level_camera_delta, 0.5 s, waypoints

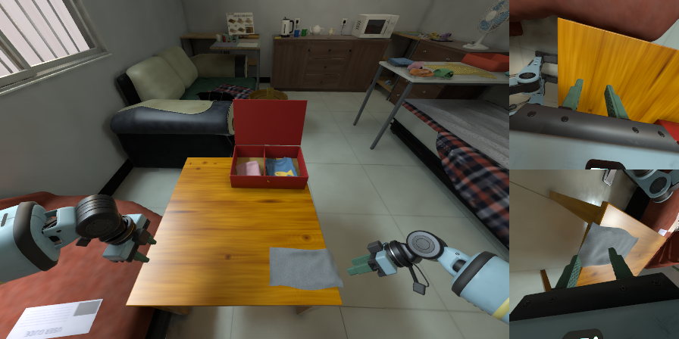R 329 625 170, -60 80 -1, -66 -50 -56, 52. L -325 541 191, 8 100 0, 1 0 100, 41. Base. Head 0 45. Camera 1233, 0 71 71, 100 0 0

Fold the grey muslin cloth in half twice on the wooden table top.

R530524488466544542500 L500500500 B500500500 E501500
